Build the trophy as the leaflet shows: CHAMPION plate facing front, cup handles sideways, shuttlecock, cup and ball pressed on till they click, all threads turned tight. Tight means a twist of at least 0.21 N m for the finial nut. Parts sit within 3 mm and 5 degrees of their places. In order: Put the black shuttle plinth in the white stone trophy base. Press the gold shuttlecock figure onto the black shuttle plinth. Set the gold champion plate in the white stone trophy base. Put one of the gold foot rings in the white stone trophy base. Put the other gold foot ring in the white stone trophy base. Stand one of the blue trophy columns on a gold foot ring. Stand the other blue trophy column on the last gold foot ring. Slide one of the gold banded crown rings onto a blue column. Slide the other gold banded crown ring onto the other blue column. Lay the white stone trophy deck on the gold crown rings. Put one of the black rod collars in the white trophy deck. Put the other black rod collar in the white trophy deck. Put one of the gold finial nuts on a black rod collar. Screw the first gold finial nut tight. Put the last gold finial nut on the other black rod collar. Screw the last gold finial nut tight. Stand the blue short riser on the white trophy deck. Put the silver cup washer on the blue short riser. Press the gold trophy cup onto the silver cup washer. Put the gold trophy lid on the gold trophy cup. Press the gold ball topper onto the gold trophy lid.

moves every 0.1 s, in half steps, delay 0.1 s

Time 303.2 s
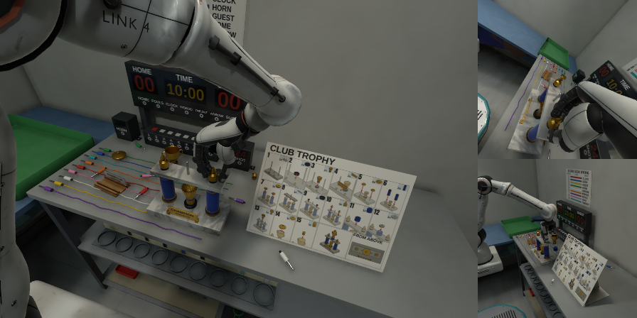C538 R493610370500600501414500550024t521544677i533590678m509588678r486557594l470556584e464501286

Rt500501500m500501500
Rt501504498i500497499m500498498r500500499l500500499
R499500498500506500500t501510497i500493499m500494497r500500496l500500496
R499500498500530500500t502514496i499491498m500491497l501500496
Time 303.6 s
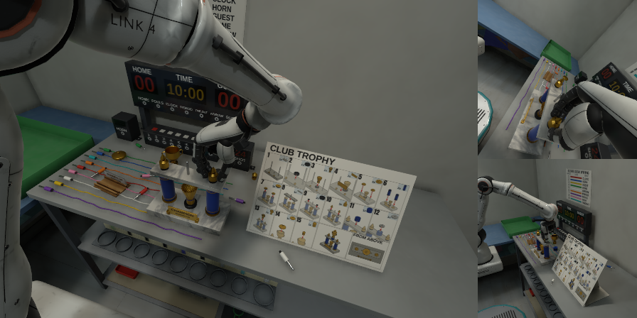C538 R493610369500600501413500549022t521546677i533590678m509588678r486557594l470556584e465501286

R499498496500554500500i499493498r500500496l501501496
R498498494500566500500t502511497m500494498r500500496l501501496
R499498496502568499500t502513496m500493497r500500496
R499498496501568497500r499501496l500501497
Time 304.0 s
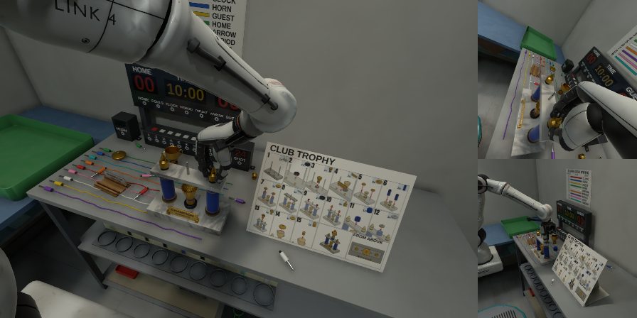C538 R493610369499600499435500576018t521547676i534587678m509586678r486557588l470557579e459498279

R499498496501570497500r499501496l500501497
R497498497503566497500r500501496l500501497
R497498497503564497500
R497498497501556497500r500501497l500501497
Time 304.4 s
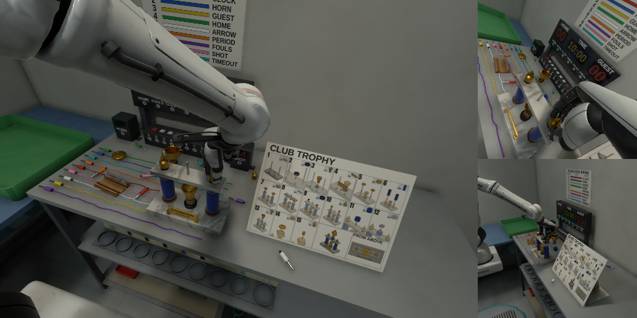C538 R493610369499600499480500598018t521547676i534588678m509586677r486557583l470558575e449495268

R497498499501544497500
R497498499501538497500
R499498498499536498500r499502499l500501499
R499498498499530498500
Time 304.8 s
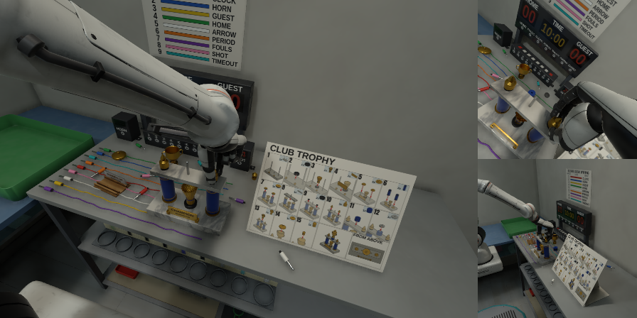C538 R493610369499600500518500598018t521548676i534588678m509586677r486558580l469559572e443494261

R499498498501526497500
R499498498501526497500t503512497r500502499
R498498501499526498500
R498498501500526500500
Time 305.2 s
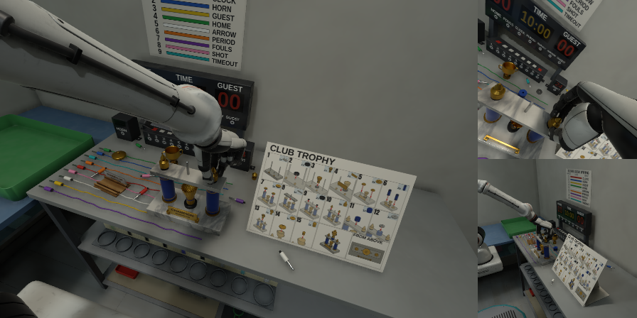C538 R493610369500600500539500592018t521548676i534588678m509586677r486560580l469560572e441494258

R500498500500528500500
R499498498500528500500
R498498501499528498500
R498498501499528498500
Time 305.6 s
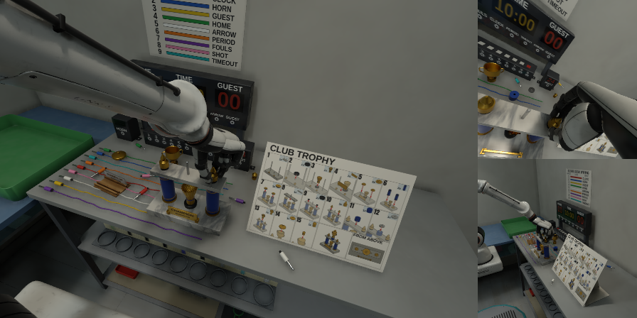C538 R493610369499600500557500582018t521547676i534587678m509586677r486561579l469560572e441494257

R500498500500532500500
R500498500498542501500
R498498501497550499500
R501498502499556498500
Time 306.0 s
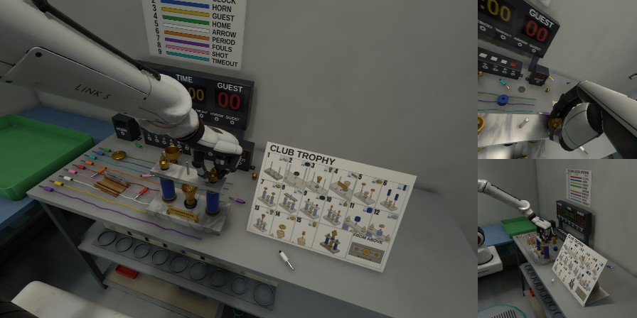C538 R492610369499600500577501564018t521547676i534587678m509586677r486561579l469560572e442494259

R501498502499564498500
R501498502500566500500
R501498502498568501500
R501498502498568501500
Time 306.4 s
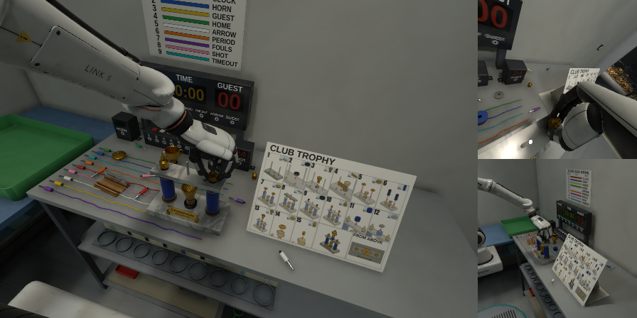C538 R492610369500600501598500522018t521547676i534587677m509585677r486561579l469560572e444495268

R501498502497568499500t503514496m499495498
R503498501498570501500
R503498501498570501500
R503498501498568501500
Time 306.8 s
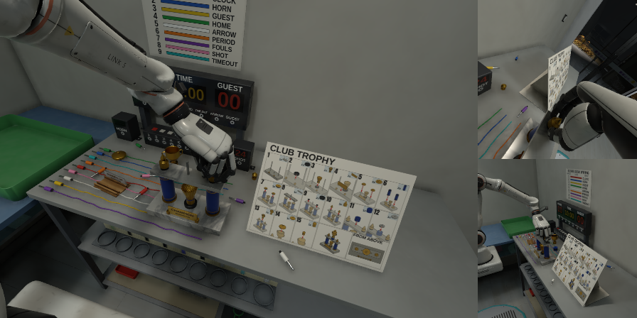C538 R492610369500600501596500471018t521546676i534587677m509585677r486561579l469560572e446497283

R503498501499568503500
R504498500499568503500
R504498500499568503500
R504498500499568503500
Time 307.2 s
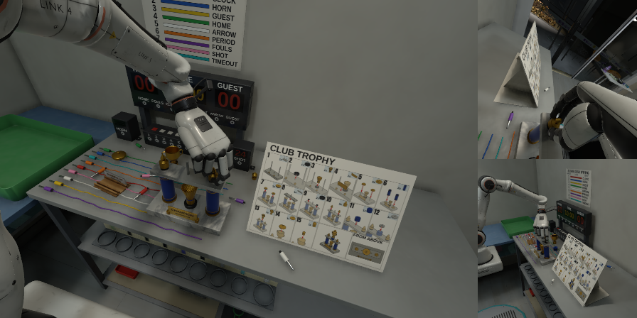C538 R492610370500600501568500427018t520547676i534586677m508585677r486561579l469560572e449503297

R504498499499566503500
R504498499499544503500
R504498499499518503500t506514496
hold
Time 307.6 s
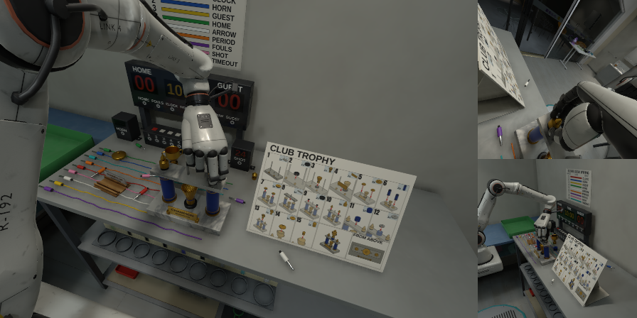C538 R492610370500600500530500405018t519547676i534586677m508586678r486561579l469560572e454509307

hold
Rt504508498i499497499m500496498
R501496497501498502500t501501500i500499500m500499500
R501498497501492502500t500499500i500501500m500501500
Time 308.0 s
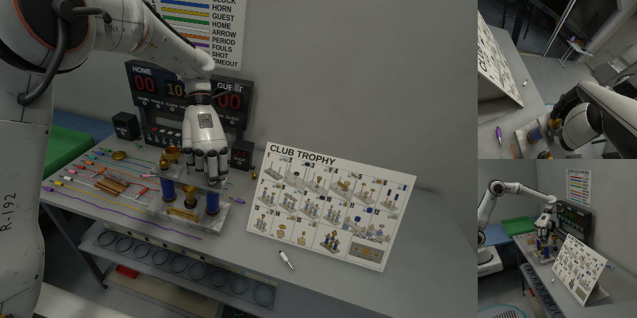C538 R492610370500600500529500404018t519547676i534586677m508586678r486561579l469560572e454509307

R501498497500480500500t500499500i500502500m500502500
R501498497500452500500t500498500i500503500m500502500
R499498496501428502500t500498500i500503500m500502500
R496498495501420502500t500497500m500503500
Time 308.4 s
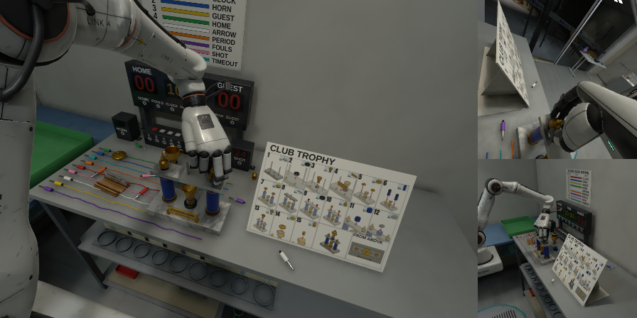C538 R493610370500600500553500415024t519544676i534589677m508589678r486561579l469560572e452507304

R496498495500416500500
R498498494500416500500r500500501l500500501
R498498494502418499500t501499500i500502500m500501500r500499502l500499502
R498498494502418499500t502499500r500497509l501497507
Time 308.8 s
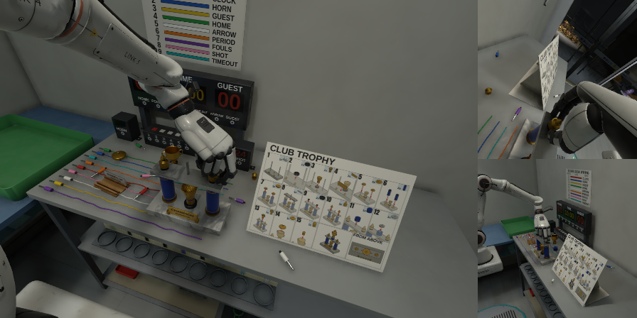C538 R493610369499600499593500463028t519541676i534590677m508592678r486561580l468560572e447499289

R498498494500416500500l501498505
R500498496500416500500i500501501r500499504l501498507
R500498496503418501500m501501500r500500503l501499506
R500496494503426501500t501500500r500500503
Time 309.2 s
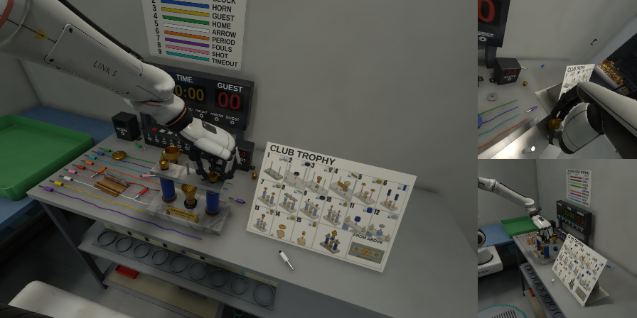C538 R493611369500600498597501526031t520540676i534592678m508592678r486558587l469557580e444495271

R500498494503430501500l501499503
R501498497503442501500r500500503
R503498497503458501500r500500503l500500501
R503496497503470501500l500500501
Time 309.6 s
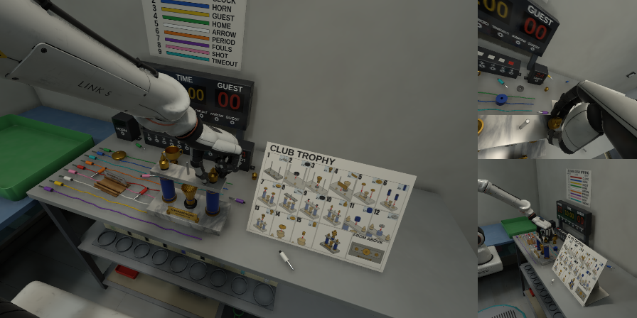C538 R492611369500600499576501565031t521541676i534592678m509593678r486558591l470555584e442494260

R501498497503472501500r500499502
R502498499503472501500
R502498499501472502500
R501498497500474500500
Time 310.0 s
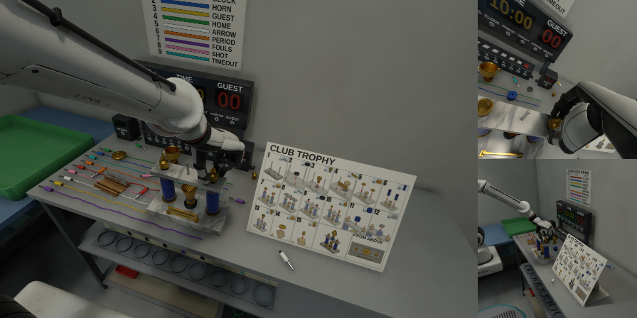C538 R493610369500600500556500583031t521541676i534592678m509593678r486557594l470555585e441494257

R501500497500474500500
R501500497501474502500
R502500499501474502500
R502498499501474502500
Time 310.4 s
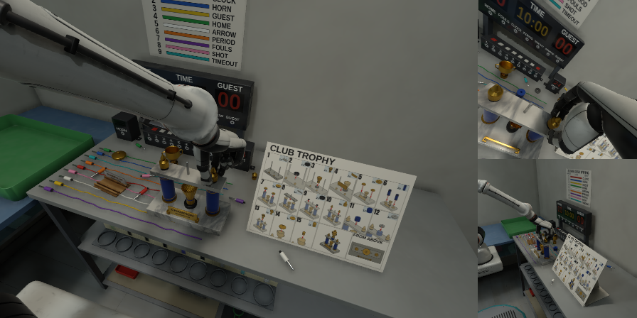C538 R493610369500600499538500592031t521541676i534592678m509593678r486557594l470555585e441494258

R502498499501474502500
R500498500501470502500
R500500500501466502500
R502500499501460502500
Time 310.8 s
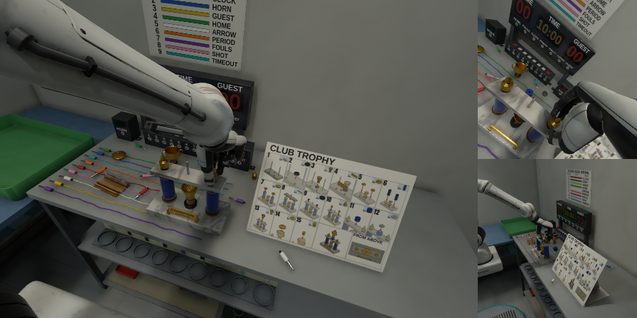C538 R493610369500600499517501599031t521541676i534592678m509593678r486557594l470555585e443494260

R502500499500458500500
R502500499500452500500
R502500499501438502500
R502500499499428503500
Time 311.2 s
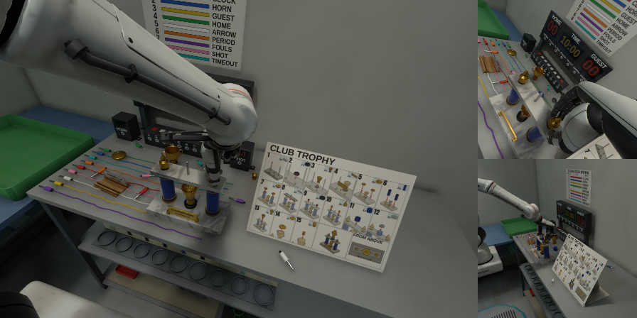C538 R493610369501600500481500598031t521541676i534592678m509593678r486557594l470555585e447495266

R502500499499422503500
R502500499499418503500
R502502499497416503500
R500502500496418501500
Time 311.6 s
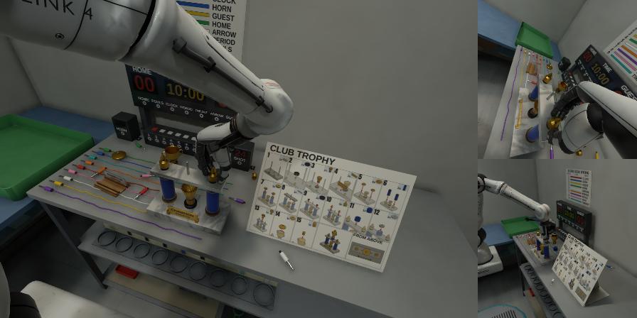C538 R493610370501600502428499570031t521541676i534592678m509593678r486557594l470555585e459498278

R500502500496418501500
R499502498496426501500t500503500i500495500m500496500
R501502497494450502500t500505500i500494500m500495500
R501500497494474500500i500494500m500495500
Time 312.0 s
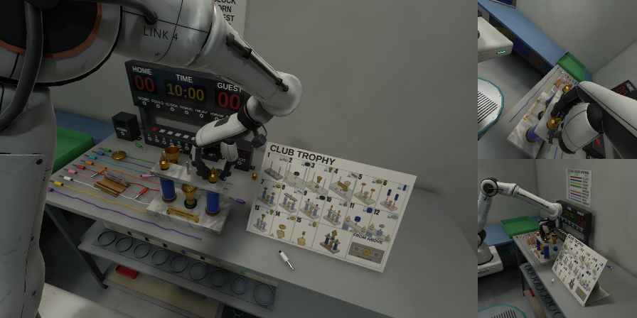C538 R493610370500600503402499519028t521542676i534590678m509591678r486557594l470555585e468504292

R501500497496488500500t500504500i500499499m500495500
Rt500504500m500495500
Rm500499500
Rt500505498i499494499m499497498r500500499l500500499
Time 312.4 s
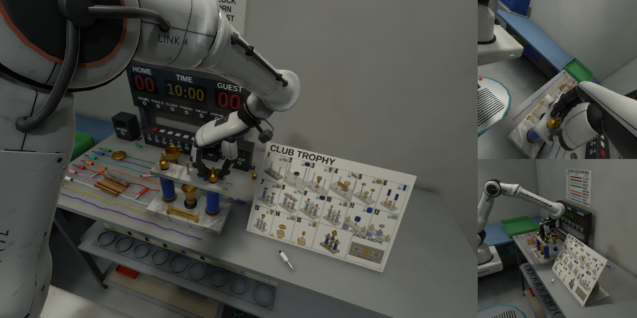C538 R493610370500600501401500511021t521546677i534590678m509587679r486557594l470555585e469506295

R500500496500510500500t501513495i498489497m499492496r500500496l501501496
R500500496500534500500t502518494i498487497m499489496
R500498496499558498500t502517495i498489497m500491496r500500496l501501496
R500498496501568497500t504519494i498489497m500490496r500500496l501501496
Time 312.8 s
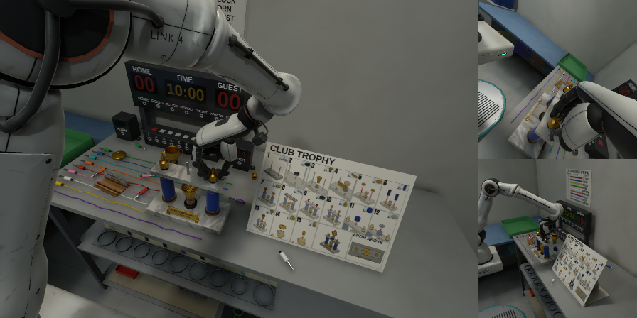C538 R493610370499600500402499522018t520547676i534587678m509586678r486557591l470556582e469505293

R500498496504568499500t505522493i498488496m499489495r500500496
R502498495504570499500r500501496l500501497
R500498496502570499500r499501496l500501497
R500498496501570497500t508522493i497488496m500490496r499501496l500501497
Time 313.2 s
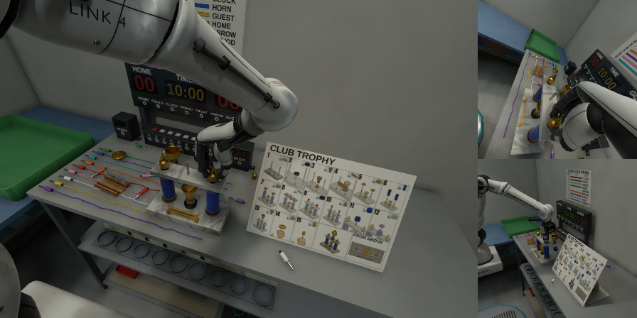C538 R493610369499600499431500572016t517548675i535587678m508585677r486558585l470558577e462499282

R499498496501570497500
R499496496503570497500t510521493i497488496r500501497l500501497
R499498496503568497500
R499498496503562497500
